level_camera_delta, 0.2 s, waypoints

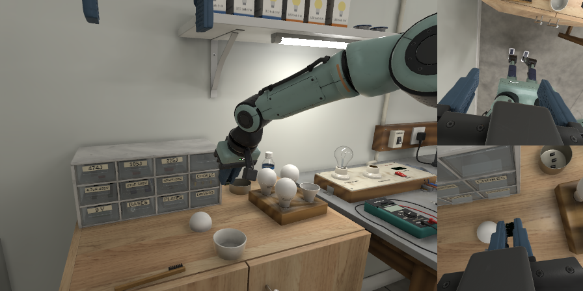R 25 250 644, -22 83 51, 92 0 40, 14. L -65 -61 272, 0 100 0, 93 0 36, 94. Camera 380, 0 25 97, 100 -1 0

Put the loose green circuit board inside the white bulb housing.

R562482531502511501496 L500500500
